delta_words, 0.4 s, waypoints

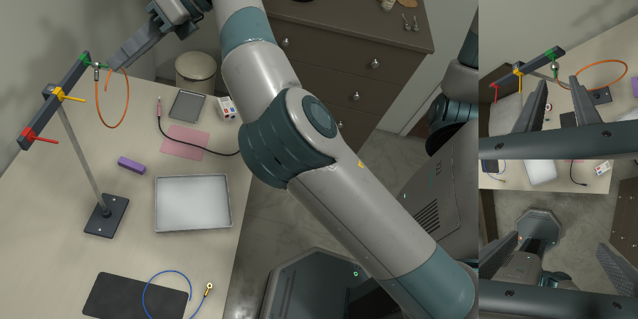R 250 200 573, 0 100 0, 30 0 95, 128. L -170 445 519, -72 65 -24, 19 52 83, 36. Camera 959, 10 82 57, 99 -13 0

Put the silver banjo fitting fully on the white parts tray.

R right 0 tipaway 0 L left 27 down 24 near 12 tipnear 1 tipright 1
